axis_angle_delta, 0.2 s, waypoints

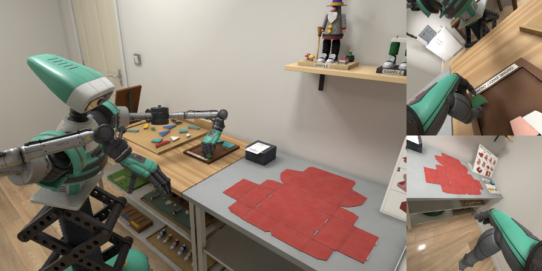R 404 -290 226, 0 0 -100, 100 0 0, 96, tips 15 -12 123, 21 106 124, 4 106 125, -13 107 122, -28 104 102. L 564 331 32, 0 0 -100, 66 76 0, 18, tips 15 -23 124, 15 -70 125, 6 -43 72, -10 -39 64, -22 -39 58. Base. Camera 624 -1036 725, -6 92 -39, 100 5 -3

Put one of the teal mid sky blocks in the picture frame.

right position: 0.0 0.0 0.0
left position: 0.0 0.0 1.1; gripper: 2.8; thumb: 0.0 0.8 0.0; index: 0.0 -0.8 0.0; middle: 0.0 0.0 0.1; ring: 0.0 -0.1 0.2; little: 0.1 0.0 0.2
base: 0.0 0.0 0.0
